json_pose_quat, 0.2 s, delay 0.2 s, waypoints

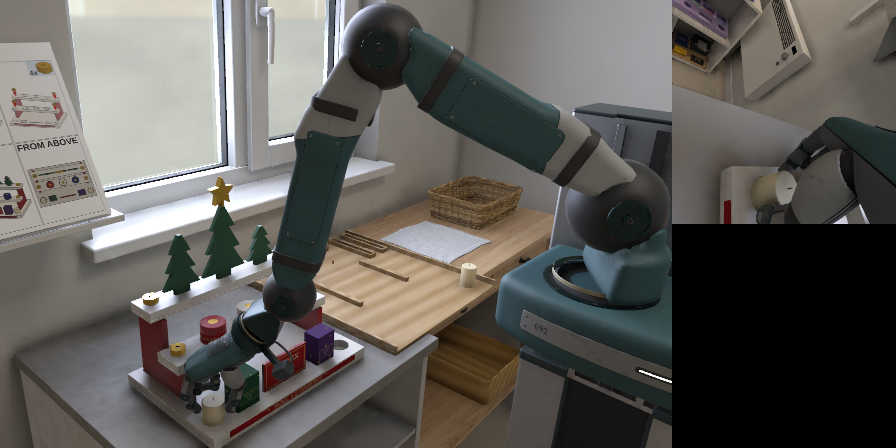R 366 -425 851, -12 -15 -98, 76 -65 1, 21, tips 15 22 124, 15 73 125, 7 44 63. Base. Camera 788 223 1439, -68 -65 -35, -70 72 3
{"arm": {"position": [0.366, -0.425, 0.851], "rotation": [0.045, 0.905, 0.415, -0.085], "gripper": 0.021, "thumb": [0.015, 0.022, 0.124], "index": [0.015, 0.073, 0.125], "middle": [0.007, 0.044, 0.063]}, "base": [0.000, 0.000, 0.000]}

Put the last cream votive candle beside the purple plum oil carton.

{"arm": {"rotation": [0.041, 0.904, 0.417, -0.084], "gripper": 0.029, "thumb": [0.015, 0.016, 0.124], "index": [0.015, 0.077, 0.125], "middle": [0.007, 0.043, 0.072]}}
